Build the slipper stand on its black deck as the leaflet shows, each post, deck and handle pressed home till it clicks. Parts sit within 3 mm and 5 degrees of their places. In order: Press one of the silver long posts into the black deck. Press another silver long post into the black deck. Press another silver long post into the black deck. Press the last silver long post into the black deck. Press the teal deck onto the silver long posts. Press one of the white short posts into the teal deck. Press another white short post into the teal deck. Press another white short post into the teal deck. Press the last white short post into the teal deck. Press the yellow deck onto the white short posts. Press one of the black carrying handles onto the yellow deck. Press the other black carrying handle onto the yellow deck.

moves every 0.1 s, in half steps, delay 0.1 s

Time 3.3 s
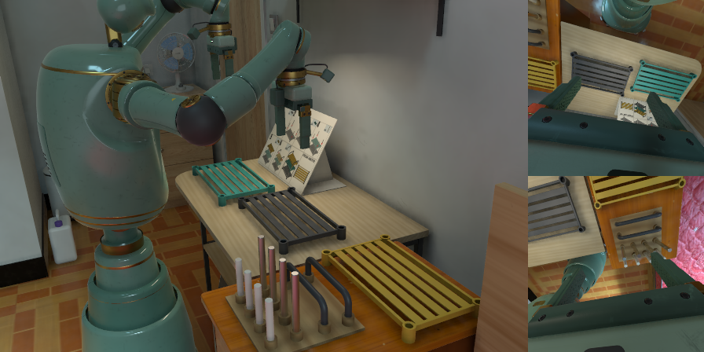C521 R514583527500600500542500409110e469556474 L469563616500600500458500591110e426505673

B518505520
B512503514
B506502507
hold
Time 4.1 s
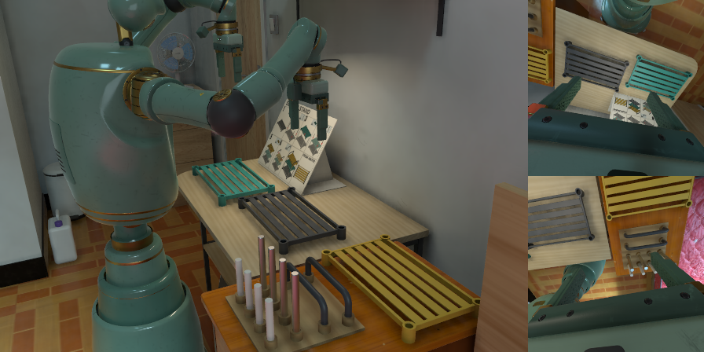C521 R522583539500600500546500411110e482556485 L472563625500600500454500589110e427505681

R471524475500502500460 L495524541500518500460
R458542465500504500460 L492540555500526500460
R452560459500504500461 L489552565500532500460
R447570454 L486560568500536500460
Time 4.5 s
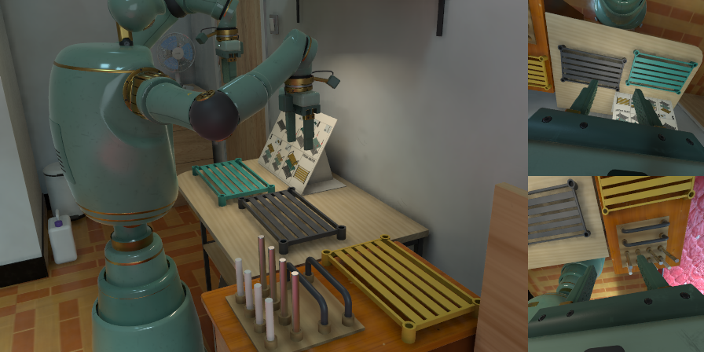C521 R516590533500600500545500411054e475556479 L471570634500600499467500594044e427509689

R446574455500504500500 L483562567500538500484
R446574455 L482560563500538500500
R446576455500504500500e421494475 L481558561502538499500
R447578454500504500500e428500481 L480556557502538499500
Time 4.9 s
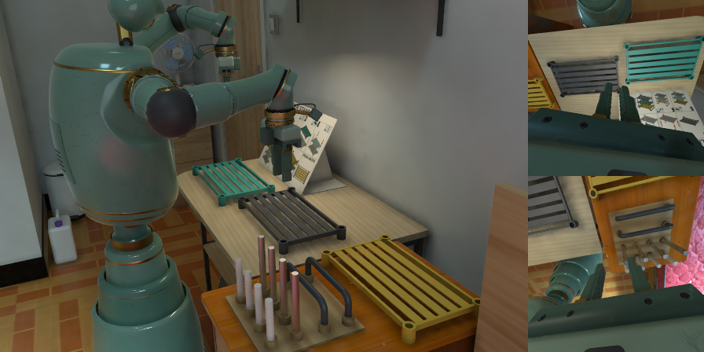C521 R504607523500600500543500410038e457551471 L468583649500600499495501600014e424522704

R452578459500504500500e439500487 L478556554500538500500
R456574464500504500500e450500492 L478556554500538500500
R464562469e462502496 L476556554503538501500
R477546479500502500500e480502499 L476556553503538501500
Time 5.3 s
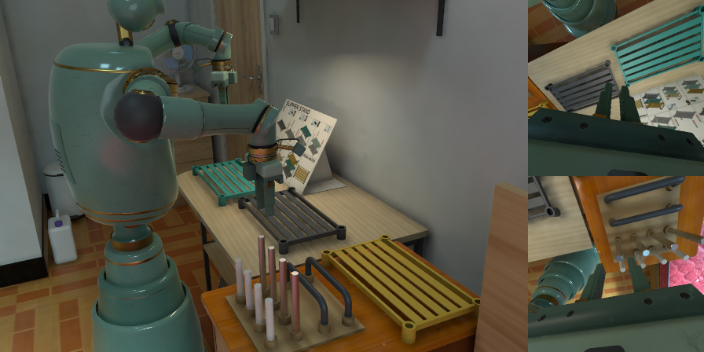C521 R495624515500600500540500408038e443551468 L463596661500600499524501597014e418535715

R484532487e492504501 L475556551500538500500
R491516495 L473558552500538500500
R497504499 L470556550500538500500
L470558549502538499500
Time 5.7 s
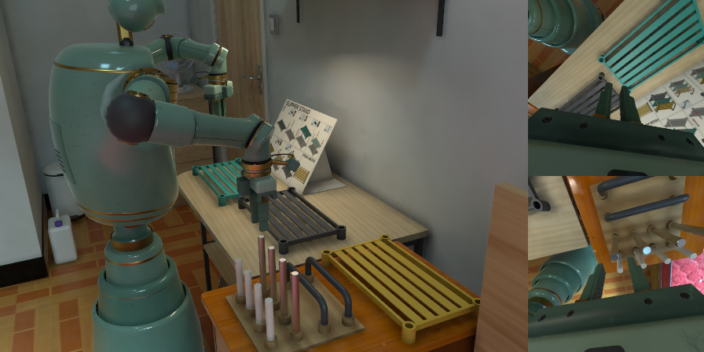C521 R492630512500600500539500408038e440552468 L457609672500600500551501586014e409548723

L467558547502538499500
L465562548500538500500
L462564551500538500500
L459570553502538499500
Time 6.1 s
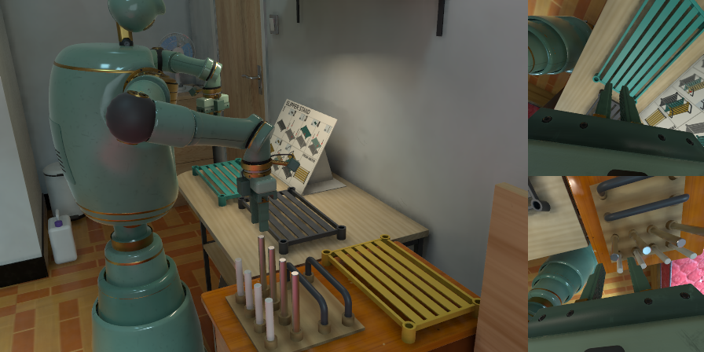C521 R492630512500600500539500408038e440552468 L450622683500600500574501568014e397559728

L457570549502538499500
L457568545500534500500
L462560539500528500500
L472548528502520499500
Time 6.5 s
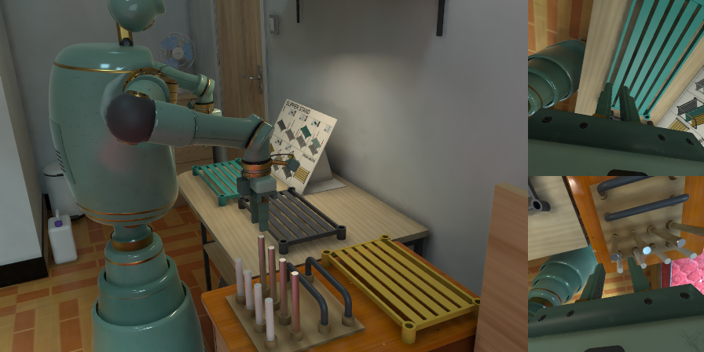C521 R492630512500600500539500408038e440552468 L441637693499600500589501546014e382568730

L482534516501512497500
L491516506
L496504501
hold
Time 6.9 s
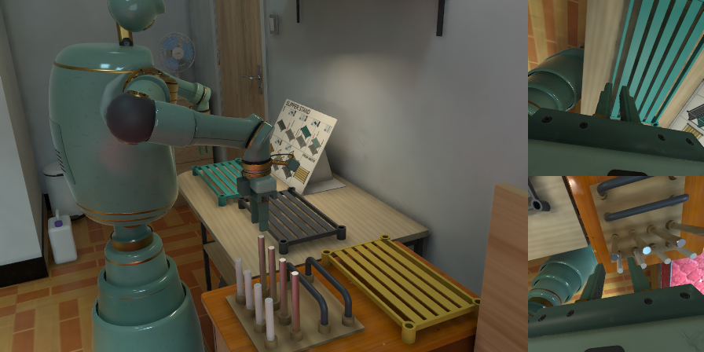C521 R492630512500600500539500408038e440552468 L437643696500600500592500539014e376571730

hold
R501530502
R501562504498500501500
R501572504
R501568502e532520505
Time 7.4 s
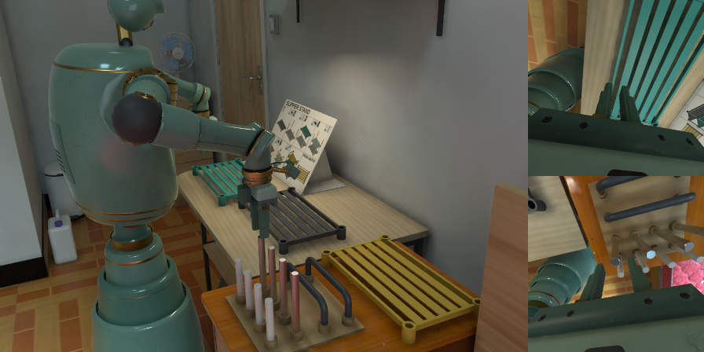C521 R492636513500600500539500408038e444553468 L437643696501600500592499539014e376571730

R497552499
R497534499
R500518500
hold
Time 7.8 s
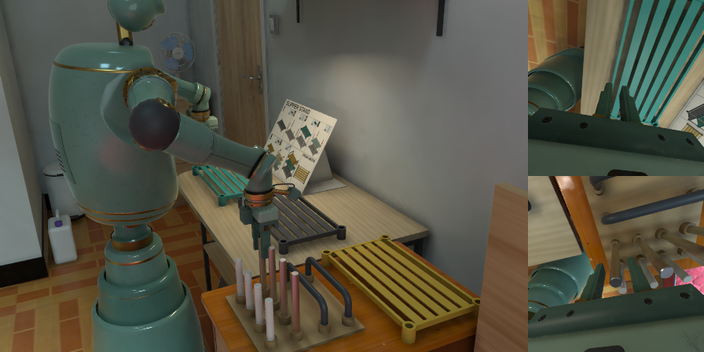C521 R492648513500600500539500408038e449556469 L437643696501600500592499539014e376570730

hold
hold
hold
R500500500500500500462
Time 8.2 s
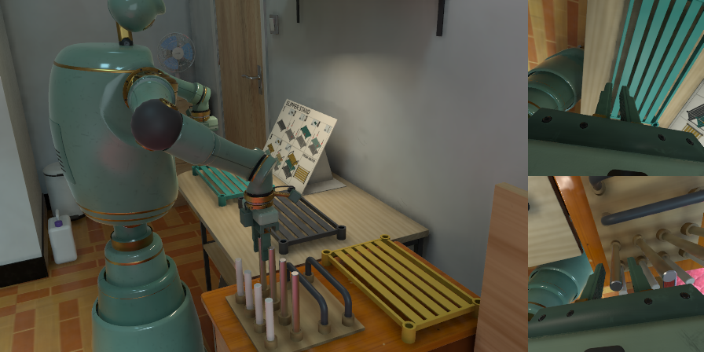C521 R492649513500600500539500408038e450556469 L437643696500600500592500539014e376570730

hold
hold
R497498499
R497496499
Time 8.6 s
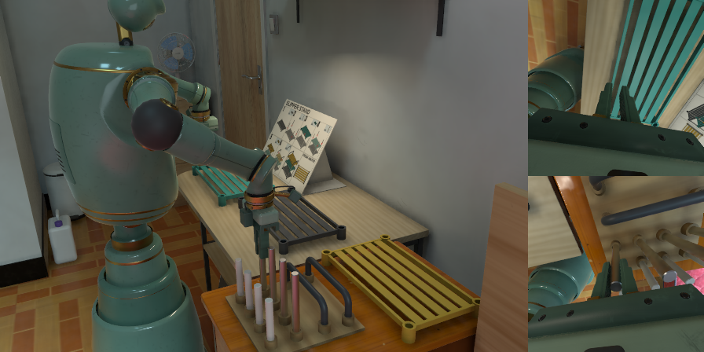C521 R493649513500600500539500408015e450556469 L437643696500600500592500539014e376570730

R500484500
R500468500
R500452500
R502442506
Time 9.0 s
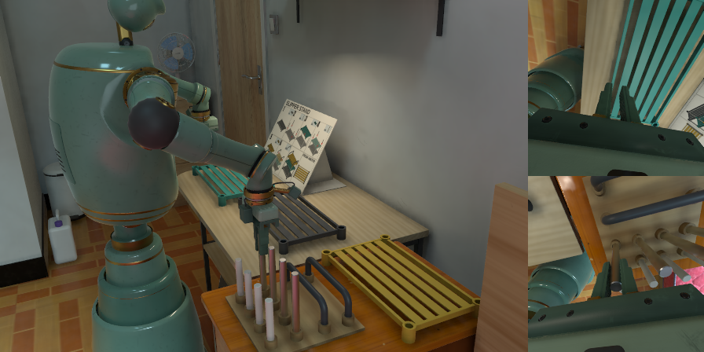C521 R492646513500600500539500408015e448555469 L437643696500600500592500539014e376570730

R514456540
R524474577
R528486599
R527490606
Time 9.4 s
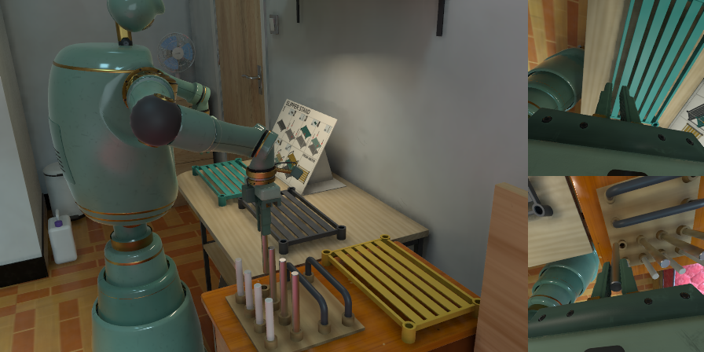C521 R495636521500600499539499408015e453554470 L437643696501600500592499539014e376570730

R519492609
R516492610
R512494611
R508494613e595524577
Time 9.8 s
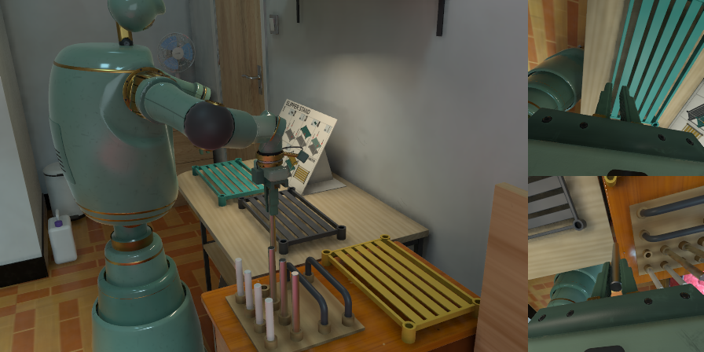C521 R499635544499600499539499408015e475561480 L437643696500600500592499539014e376570730

R503494611e588516588
R498496610e582512592
R494496610
R490496611
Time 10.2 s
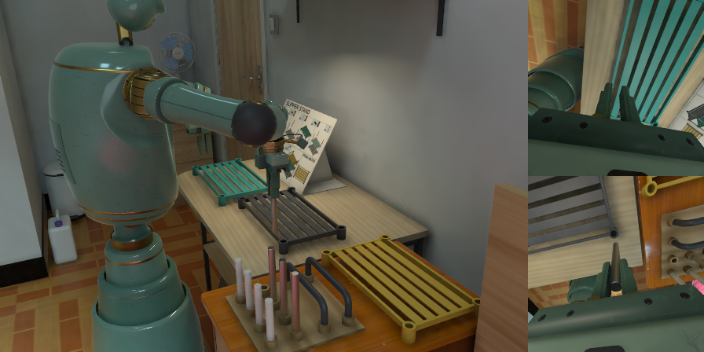C521 R500634568499600499539499408015e495565498 L437643696500600500592500539014e376570730

R486496611
R482498608
R478498608502500499500
R475500606
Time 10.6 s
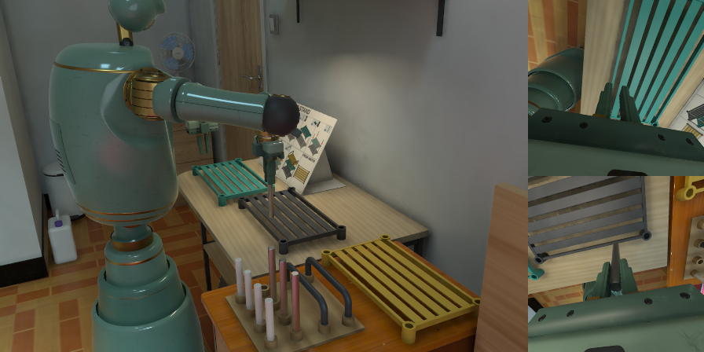C521 R497633592499600499539499408015e507567522 L437643696500600500592500539014e376571730

R471500606
R466500606
R463500603
R459500602
